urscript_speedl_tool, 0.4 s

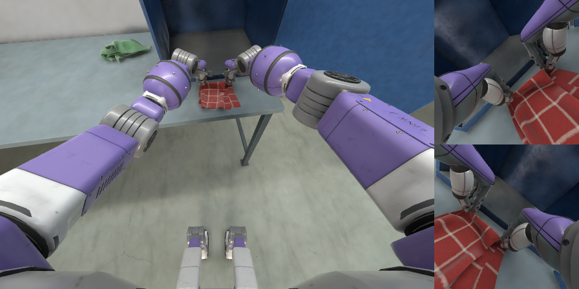R 55 467 589, -5 99 15, -29 -16 95, 0, tips 15 39 125, 21 53 126, 4 51 126, -12 47 122. L -67 465 584, 3 99 17, -16 17 -97, 0, tips 17 -40 125, 22 -54 127, 4 -48 126, -12 -47 121. Base. Head 0 62. Camera 1302, 0 88 47, 100 0 0

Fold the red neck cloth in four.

speedl(in_tool([-0.005, 0.001, 0.014, -0.02, -0.03, 0.01]), a=5) # right
rq_move(255) # right
set_thumb([0.000, 0.000, 0.000]) # right
set_index([0.000, 0.000, 0.000]) # right
set_middle([0.000, 0.000, 0.000]) # right
set_ring([0.000, 0.000, 0.000]) # right
speedl(in_tool([-0.001, -0.001, 0.014, 0.02, -0.02, -0.01]), a=5) # left
rq_move(255) # left
set_thumb([0.000, 0.000, 0.000]) # left
set_index([0.000, 0.000, 0.000]) # left
set_middle([0.000, 0.000, 0.000]) # left
set_ring([0.000, 0.000, 0.000]) # left
set_base([0.000, 0.000, 0.000])
set_head([0.00, 0.00])
